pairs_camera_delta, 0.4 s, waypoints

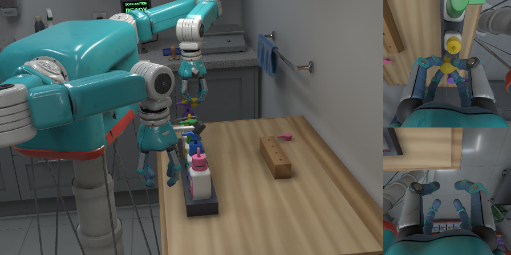R -65 105 1036, 6 92 38, -66 32 -68, 41, tips 0 -27 123, 28 0 123, 0 27 123, -28 0 123. L 7 -89 1517, 5 92 38, -62 33 -71, 22, tips 0 18 122, 18 0 122, 0 -17 123, -17 0 123. Base. Camera 730, -5 -92 -38

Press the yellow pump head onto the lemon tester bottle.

R: position x=+0 y=+0 z=+0 grip=+1 index index_x=+0 index_y=+0 index_z=+0 middle middle_x=+0 middle_y=+0 middle_z=+0 ring ring_x=+0 ring_y=+0 ring_z=-1 | L: position x=-15 y=+2 z=-9 rotation rx=-0.3 ry=+1.0 rz=+0.7 grip=-15 thumb thumb_x=+0 thumb_y=-10 thumb_z=-5 index index_x=-13 index_y=+0 index_z=-6 middle middle_x=+0 middle_y=+16 middle_z=-8 ring ring_x=+15 ring_y=+0 ring_z=-7 | base forward=+0 left=+0 turn_left=+0.0
